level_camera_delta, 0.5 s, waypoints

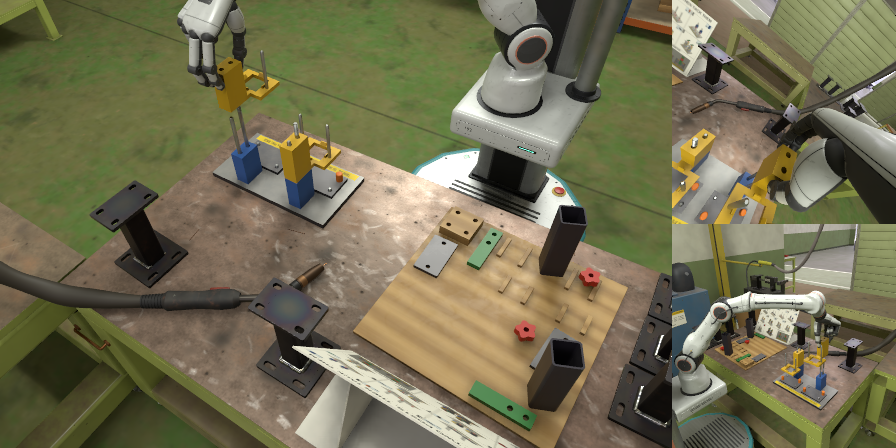R -273 651 1019, 0 100 3, -56 2 -83, 54, tips 21 30 176, 33 105 178, 9 105 178, -14 60 79, -31 60 72. Base. Camera 981, -4 76 65, 100 5 0

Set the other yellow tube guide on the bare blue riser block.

R494500504500499499485t503532492i499484497m499484495r500500500l501500500 B500501500
